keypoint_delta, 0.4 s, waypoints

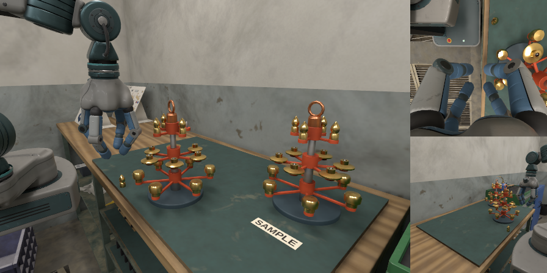R -220 158 496, -7 99 9, 99 7 -9, 34, tips 0 -26 158, 26 0 158, 0 26 157, -26 0 157. Base. Camera 339, 0 26 96, 100 1 0

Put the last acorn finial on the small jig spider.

R453599636516506474516498482t500500500i500500500m500500500r500500500 B500500500
